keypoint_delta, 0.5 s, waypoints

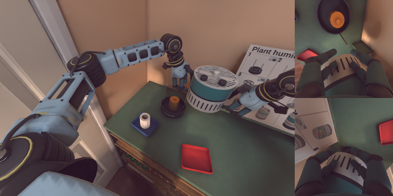R 345 352 325, -6 88 47, -59 34 -73, 32, tips 19 -24 131, 19 24 131, -19 25 131, -19 -25 131. L 188 351 455, 47 88 3, 61 -34 72, 32, tips 18 24 131, 19 -24 131, -19 -25 131, -19 24 131. Base. Head 32 44. Camera 1415, 0 69 72, 100 0 0

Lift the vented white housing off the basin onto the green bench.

R531501459501497505495499499t500500500i500500501m500490497r500508498 L538501451506496502502500494i500500500m500509498r500493499 B500500501 E499500
